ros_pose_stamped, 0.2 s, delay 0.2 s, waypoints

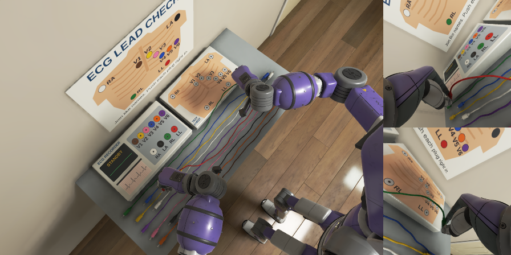R 567 -241 116, 3 -46 -89, 98 -18 13, 0, tips 13 36 125, 16 58 126, 6 44 66, -10 42 59. L 519 254 128, 6 45 -89, -99 -12 -12, 0, tips 12 -37 125, 16 -58 126, 7 -45 62, -10 -43 56. Base. Camera 401 243 1054, 20 -21 -96, -75 -66 -1
right_pose: {position: {x: 0.5673, y: -0.2406, z: 0.1163}, orientation: {x: 0.755, y: 0.611, z: -0.135, w: 0.194}}
right_gripper: {position: 0.0000}
right_thumb: {thumb_x: 0.0129, thumb_y: 0.0359, thumb_z: 0.1252}
right_index: {index_x: 0.0161, index_y: 0.0577, index_z: 0.1261}
right_middle: {middle_x: 0.0065, middle_y: 0.0437, middle_z: 0.0660}
right_ring: {ring_x: -0.0101, ring_y: 0.0422, ring_z: 0.0585}
left_pose: {position: {x: 0.5192, y: 0.2539, z: 0.1283}, orientation: {x: -0.737, y: 0.634, z: 0.129, w: 0.194}}
left_gripper: {position: 0.0000}
left_thumb: {thumb_x: 0.0123, thumb_y: -0.0373, thumb_z: 0.1247}
left_index: {index_x: 0.0157, index_y: -0.0576, index_z: 0.1262}
left_middle: {middle_x: 0.0066, middle_y: -0.0449, middle_z: 0.0623}
left_ring: {ring_x: -0.0101, ring_y: -0.0433, ring_z: 0.0557}
base: {forward: 0.0000, left: 0.0000, turn_left: 0.000}

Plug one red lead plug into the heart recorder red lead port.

right_pose: {position: {x: 0.5814, y: -0.2015, z: 0.1448}, orientation: {x: 0.787, y: 0.608, z: -0.021, w: 0.098}}
right_thumb: {thumb_x: 0.0139, thumb_y: 0.0439, thumb_z: 0.1232}
right_index: {index_x: 0.0170, index_y: 0.0505, index_z: 0.1238}
right_middle: {middle_x: 0.0065, middle_y: 0.0437, middle_z: 0.0670}
right_ring: {ring_x: -0.0101, ring_y: 0.0421, ring_z: 0.0579}
left_pose: {position: {x: 0.5550, y: 0.2060, z: 0.1618}, orientation: {x: -0.777, y: 0.623, z: 0.018, w: 0.091}}
left_thumb: {thumb_x: 0.0156, thumb_y: -0.0522, thumb_z: 0.1197}
left_index: {index_x: 0.0178, index_y: -0.0432, index_z: 0.1209}
left_middle: {middle_x: 0.0066, middle_y: -0.0450, middle_z: 0.0623}
left_ring: {ring_x: -0.0100, ring_y: -0.0417, ring_z: 0.0567}
base: {forward: -0.0001, left: 0.0001, turn_left: 0.000}
